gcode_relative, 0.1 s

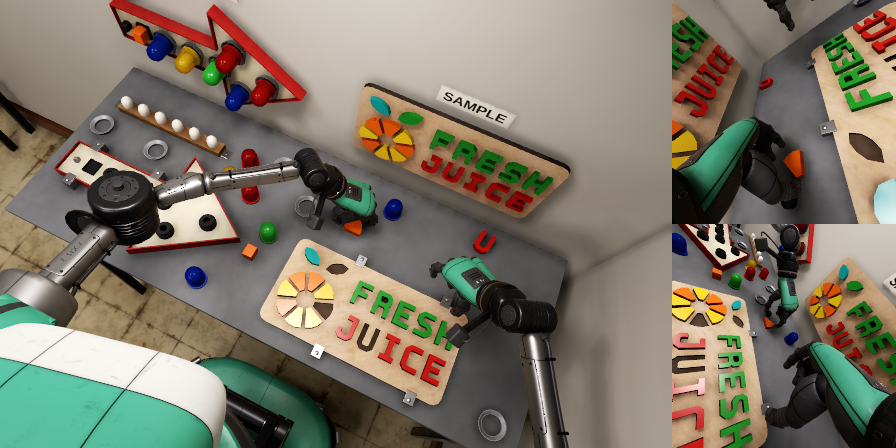R 478 -291 143, 0 0 -100, 64 77 0, 44, tips 15 6 125, 15 87 126, 7 43 74, -10 40 66, -21 39 60. L 577 -62 42, 0 0 -100, -36 93 0, 36, tips 15 -11 124, 14 -81 125, 6 -43 74, -10 -40 66, -21 -39 60. Base. Camera 158 -150 960, 39 12 -91, 43 -90 7

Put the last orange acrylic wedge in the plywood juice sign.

T1 G91 G1 X0.0 Y0.0 Z0.0 A0.0 B0.0 C0.0 S43.8
T2 G91 G1 X-0.7 Y0.0 Z-4.6 A-0.7 B-0.2 C0.0 S36.0
